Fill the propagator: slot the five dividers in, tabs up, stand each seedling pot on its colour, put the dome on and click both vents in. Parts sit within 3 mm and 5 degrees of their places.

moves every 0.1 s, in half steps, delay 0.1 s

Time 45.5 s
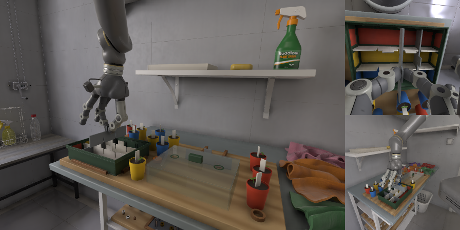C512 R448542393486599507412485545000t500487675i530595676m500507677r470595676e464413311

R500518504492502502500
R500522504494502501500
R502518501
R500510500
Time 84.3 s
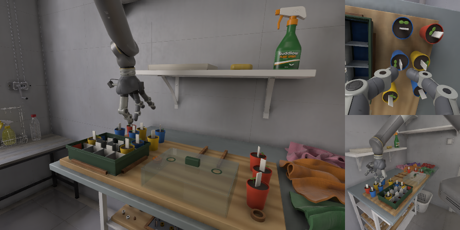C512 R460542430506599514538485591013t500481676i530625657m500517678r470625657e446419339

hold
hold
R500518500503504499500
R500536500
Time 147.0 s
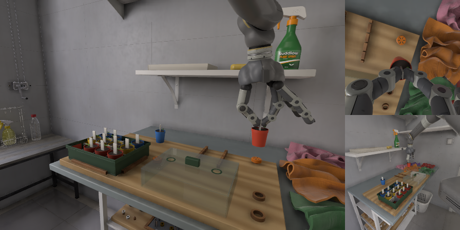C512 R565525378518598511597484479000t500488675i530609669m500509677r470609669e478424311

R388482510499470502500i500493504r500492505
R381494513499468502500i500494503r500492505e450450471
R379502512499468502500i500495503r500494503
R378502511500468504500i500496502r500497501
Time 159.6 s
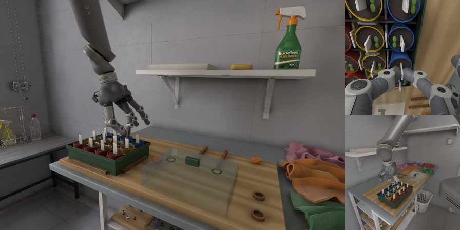C512 R459549403529596499544487589000t500487675i530595676m500508677r470595676e441413333

hold
R500500500
hold
Rt500508497m500488495
Rt500503499m500495498
Rt500499500m500501500
Rt500498500m500502500
Rt500497500m500503500
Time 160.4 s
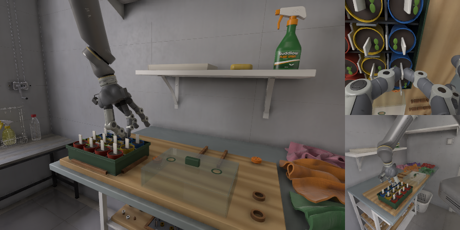C512 R459550402529596500544487589001t500486675i530595676m500510678r470595676e442413333

Rt500496500m500503500
Rt500495500i500513494m500506500r500513493
Rt500497500i500517491r500517491
Rt500498500i500520488r500517490
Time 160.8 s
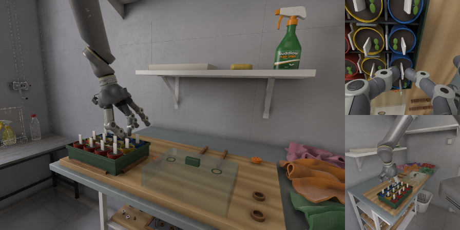C512 R459549402529596500544487589011t500482675i530605671m500515678r470605671e442413333

Ri500517488m500502500r500515490
R500498500i500512491r500513490
R500482500i500508494r500510492
R504462498i500505496
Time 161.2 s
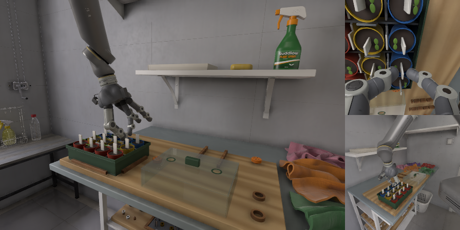C512 R459548403529596500544487589013t500481675i530622659m500517678r470621659e441412332

R523450482501500503500
R545450462500500507500
R570468445501500510500r500501499e522476436
R584488434503500511500e531484439
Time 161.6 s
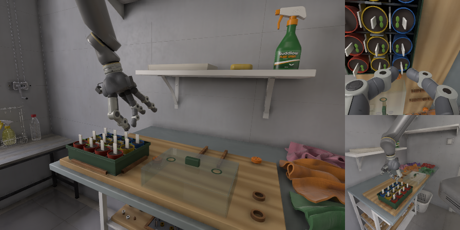C512 R468538395525597501544488589013t500481675i530623658m500517678r470624657e443407320

R590500429501500513500i500502498
R591500427501500513500
R591500427501500513500
R591500427501500513500
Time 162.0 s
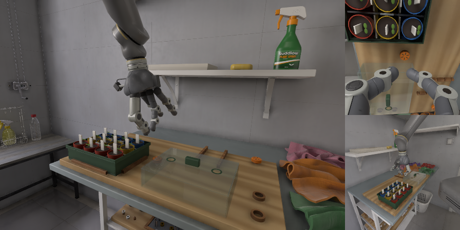C512 R488538380516599502545491589013t500481675i530623659m500517678r470624657e450405309

R591500427501500513500
R591500427503500511500
R587502429503500511500
R579506438503500511500
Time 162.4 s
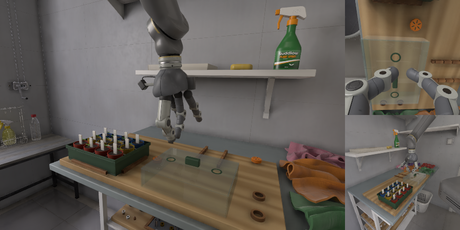C512 R508538364506600504545493589013t500481675i530623659m500517678r470624657e459407299

R553518457500500507500
R528526478501498503500
R510518492
R502506497
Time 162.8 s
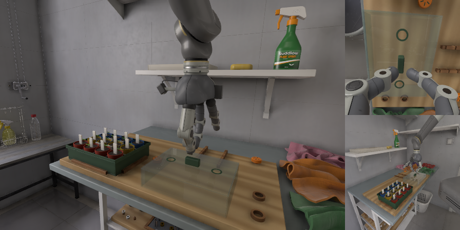C512 R516543358502600505545495589013t500481675i530623659m500517678r470624657e466410296

hold
hold
hold
hold
R499520502499502502500t500493500m500506500
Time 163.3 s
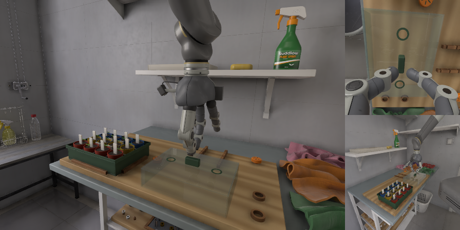C512 R516543358503600505545494589013t500481675i530623659m500517678r470624657e465410296

R499538502
R499540502
R498530499e517514503
R498516499e510508499
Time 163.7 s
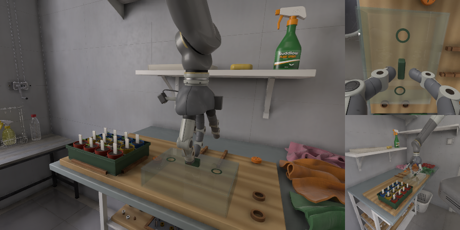C512 R516550358502600504546496589025t500475676i530623659m500523678r470624657e470414298

Re503502499
hold
hold
Rt500508500i500502498m500495500
R501502498t500510500
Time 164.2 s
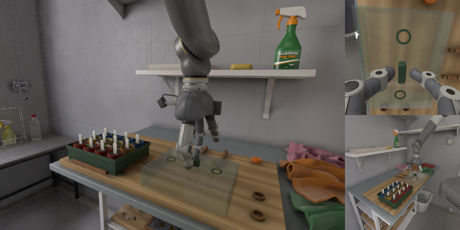C512 R516551358502600504545495589026t500474676i530623659m500523678r470624657e470414298

Rt500504500m500495500
R500500500t500504500m500495500
Rt500499500m500498500
Rt500505498i500501499m500492497r500498502
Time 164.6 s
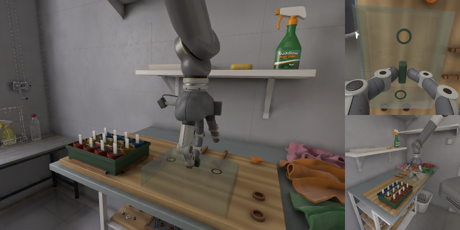C512 R516551358502600504545495589013t500481676i530622659m500517678r470624657e470414298

Rt500513495i500498501m500481491r500495505
Rt500521491i500495504m500471485r500493506
R500496500t500521490i500493505m500470484r500492506
R500490500t500521490i500494504m500469484r500492506
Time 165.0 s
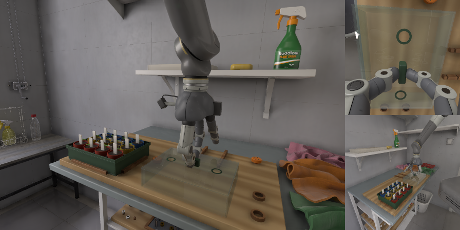C512 R516551358502600504545495589008t500484675i530613666m500515677r470617663e470414298

R500472500i500496503r500492506
R500452500t500520491r500492505
R500434500i500502499r500492505
R497422501r500492505
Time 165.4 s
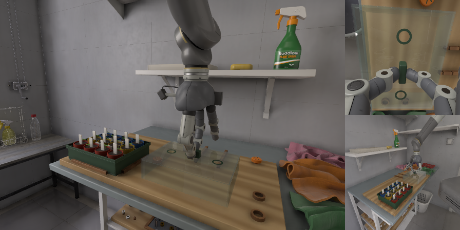C512 R516541358502600505545495589008t500484675i530608670m500515677r470608670e465410296

R493418503r500492505
R483422508r500492504
R452440527
R420462544
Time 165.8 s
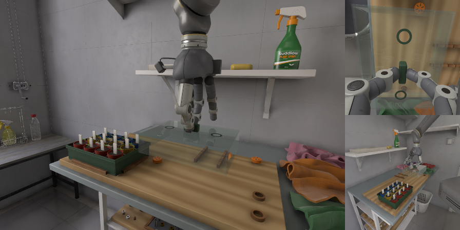C512 R511525361502600505546495589008t500484675i530609670m500515677r470598675e454404294

R402484554i500499500r500496502
R396496557500500500500
R393500558i500498501r500497501
R391500557i500495503
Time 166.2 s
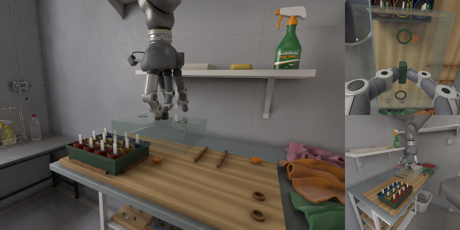C512 R488523373502600504546495589008t500484675i530607670m500515677r470595676e444400298

R393498558i500494504
R393500558502500501500
R393500558e487500520
R397502556i500501499e497504524
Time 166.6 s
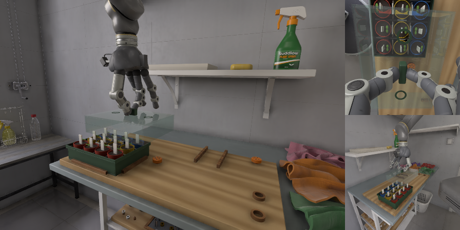C512 R463523385503600505546494589008t500484675i530601674m500515677r470594676e439400302

R411522548
R432546537502498501500
R461552520i500498501
R486544508
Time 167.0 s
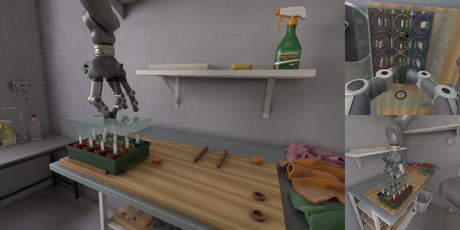C512 R448532393503600505545494589008t500484675i530602673m500515677r470594676e442403311

R498524499
hold
hold
hold
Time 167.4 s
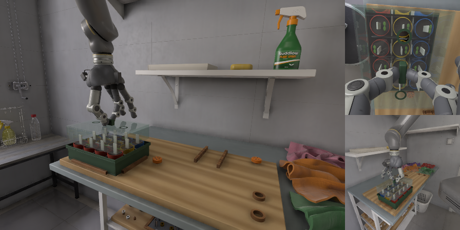C512 R447535393502600505545494589008t500484675i530600674m500515677r470594676e443404312

R498502499503500495500
R495506497505502492500
R493506496504500490500
R497504498503500492500
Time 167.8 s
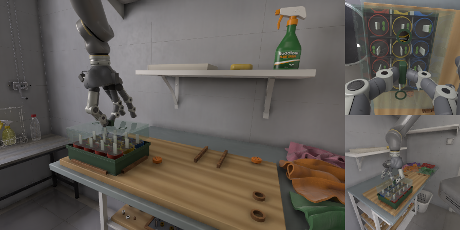C512 R447536393507599508545490589008t500484675i530600674m500515677r470594676e440403312

R499506497
R499506497
R497504498
R494502499
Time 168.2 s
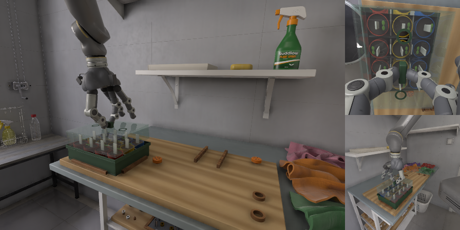C512 R446537393509599509545488589008t500484675i530600674m500515677r470594676e440403313

R497502501499500502500
R502504501500500504500
R506506501499500506500
R506508501497500508500
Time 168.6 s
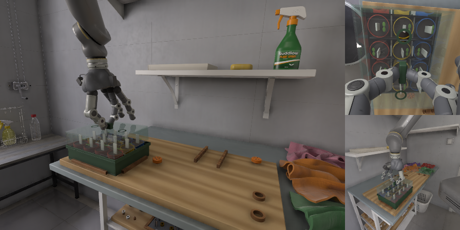C512 R446538393506600508545490589008t500484675i530600674m500515677r470594676e442404314

R506508501496500507500
R506508501497500505500
hold
hold
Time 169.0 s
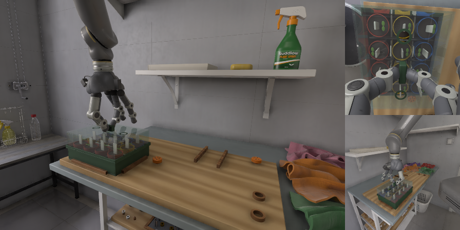C512 R447540393502600505545494589008t500484675i530600674m500515677r470594676e445405315

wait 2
R500500500t500515493i500499500m500476489
Rt500505498m500492497
Rt500499500i500501500m500501500
Rt500498500i500501500m500502500
Rt500497500m500503500
Rt500496500m500503500
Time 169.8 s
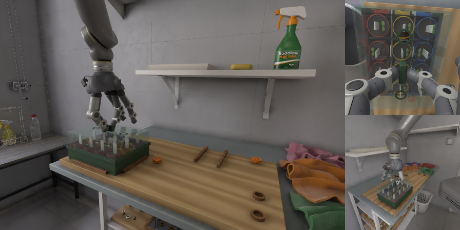C512 R447540393502600506546494589013t500482675i530601674m500518677r470594676e445405315

Rt500493500i500511493m500505500r500514493
Rt500492501i500513491r500517491
Rt500492501i500514491r500521488
Rt500493502i500514490m500502501r500518488
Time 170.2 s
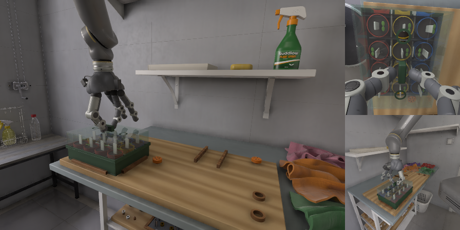C512 R447540393502600506545494589023t500476675i530613667m500522677r470611668e445405315

R501498498t500494502i500511491r500512490
R503478499i500507494r500506494
R511456497i500505496r500505496
R546450491t500502500r500503497
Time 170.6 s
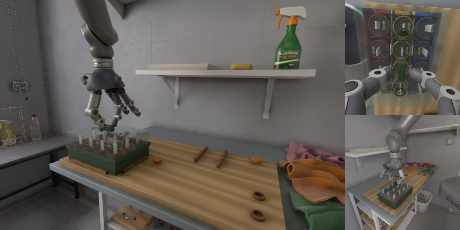C512 R448535393503600506546494589030t500471677i530622659m500524678r470619662e443404312

R583460484497500501500
R612480480t500503499r500505496
R623496478496500502500r500503497
R621502477
